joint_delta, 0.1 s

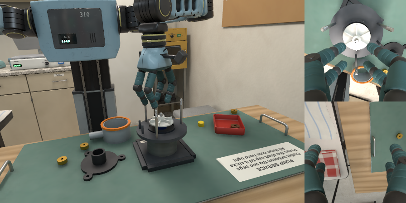R joints 111 54 -102 103 -77 93 138, 471 -234 243, 0 0 -100, 0 100 0, 112, tips 19 -66 131, 19 66 131, -19 66 131, -19 -66 131. L joints 98 54 -100 102 -87 85 -5, 484 234 158, 1 0 -100, 60 -80 1, 34, tips 19 27 131, 19 -23 131, -19 -23 131, -19 23 131. Torso joints 744. Base. Camera 966 146 322, -93 15 -33, 17 98 -4

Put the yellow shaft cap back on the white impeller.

R500499500501500500501500 L527595513566511540473497t500497500i500500500m500500500r500500500 B500500500
